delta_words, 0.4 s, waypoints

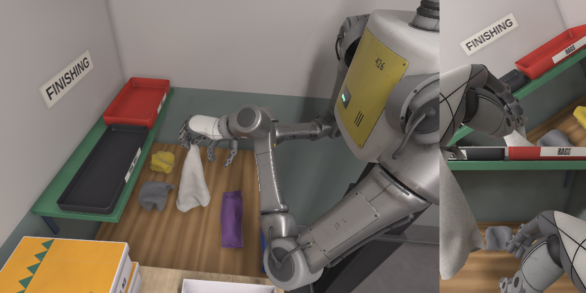R 25 675 676, -28 82 -50, -92 -6 40, 39, tips 14 23 134, 25 79 135, 6 78 135, -11 79 131. L -67 513 598, -36 91 22, 90 40 -20, 0, tips 18 -46 133, 25 -60 135, 7 -58 135, -11 -54 131. Base. Camera 885, 3 66 75, 100 -4 0

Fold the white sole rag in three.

R left 26 up 13 near 7 tipnear 11 cw 4 tipleft 4 open 1t500500500i500500500m500500500r500500500 L right 0t501487495i498509496m499505498 B500500500
